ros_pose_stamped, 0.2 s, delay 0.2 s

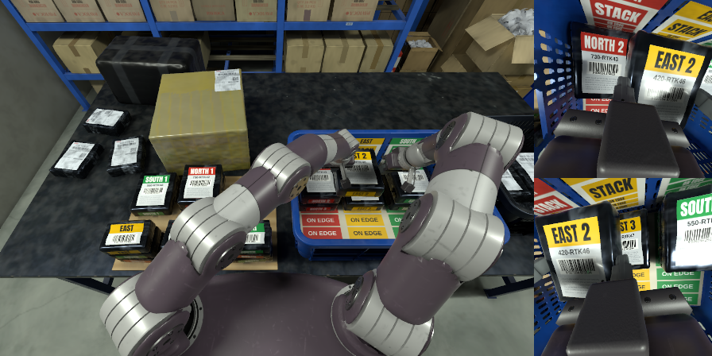R 526 -401 210, 37 15 -92, 6 -99 -14, 0. L 536 -233 211, 36 -15 -92, -6 -99 14, 0. Base. Head 0 55. Camera 16 -3 898, 57 0 -82, 0 -100 0
right_pose: {position: {x: 0.5256, y: -0.4013, z: 0.2098}, orientation: {x: -0.978, y: -0.015, z: -0.192, w: 0.075}}
right_gripper: {position: 0.0000}
left_pose: {position: {x: 0.5362, y: -0.2335, z: 0.2113}, orientation: {x: 0.980, y: -0.017, z: 0.187, w: 0.072}}
left_gripper: {position: 0.0000}
base: {forward: 0.0000, left: 0.0000, turn_left: 0.000}
head: {pan: 0.002, tilt: 0.963}

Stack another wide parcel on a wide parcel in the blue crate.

right_pose: {position: {x: 0.5242, y: -0.3943, z: 0.2087}, orientation: {x: -0.978, y: -0.018, z: -0.188, w: 0.086}}
left_pose: {position: {x: 0.5365, y: -0.2400, z: 0.2147}, orientation: {x: 0.978, y: -0.019, z: 0.190, w: 0.085}}
base: {forward: -0.0006, left: -0.0170, turn_left: 0.000}
